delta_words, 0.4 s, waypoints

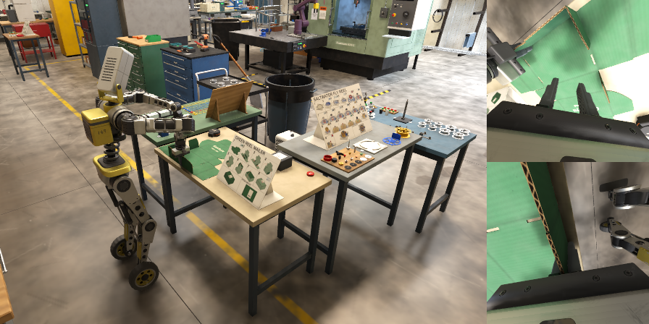R -413 1099 1979, -4 100 6, -77 1 -64, 3. L -415 976 2149, 21 95 -22, 5 21 98, 36. Base. Camera 1120, 0 48 88, 100 0 0

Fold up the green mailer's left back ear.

R right 0 tipaway 0 close 3 L left 53 down 1 near 64 tipaway 9 cw 30 tipleft 2 B500500500
